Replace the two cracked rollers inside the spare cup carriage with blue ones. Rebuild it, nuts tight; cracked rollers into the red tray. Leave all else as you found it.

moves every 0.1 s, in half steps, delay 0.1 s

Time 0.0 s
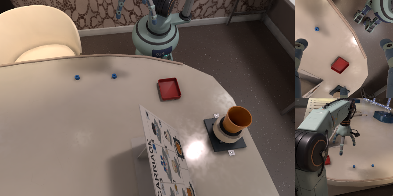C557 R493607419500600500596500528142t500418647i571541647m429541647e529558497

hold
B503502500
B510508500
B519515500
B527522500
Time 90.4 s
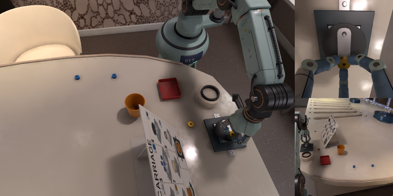C557 R580664316500600500599500485018t500483646i515509646m484509646e572578399

R500500500500396500500
R502500499498396501500
R502500499498396501500
R500500500500394500500
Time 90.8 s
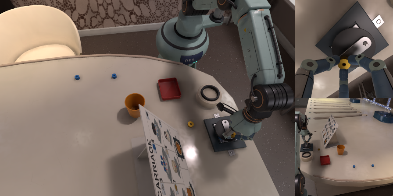C557 R581664316500600500580500560018t500483646i515508646m485509646e572578399

R500500500500394500500
R500500500500402500500
R500498500500440500500
R500494500500480500500
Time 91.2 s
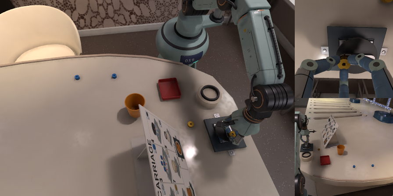C557 R581664316500600500527500596018t500483646i515508646m485509646e572578399

R501492502
R501494502
hold
R500498500
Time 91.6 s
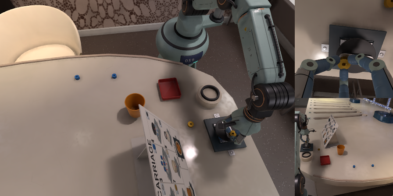C557 R581663316500600500526500597018t500483646i515508646m485509646e572577400

hold
hold
R495480504500506500500
R488462509500514500500
R470464524500524500500
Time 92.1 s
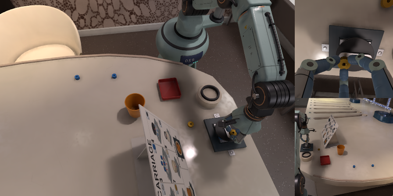C557 R579659317500600500531500595018t500483646i515508646m485509646e571575401

R453476539500532500500
R444486544500536500500
R440494546500538500500
R442502545502536499500
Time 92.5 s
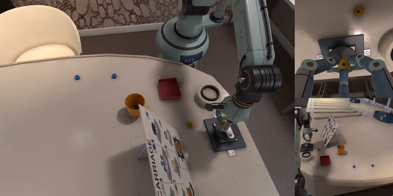C557 R568655326500600499555500584018t500483646i515508646m485509646e566565409

R442508545503536501500
R442512545501538502500
R444514544500538500500
R446518544500536500500
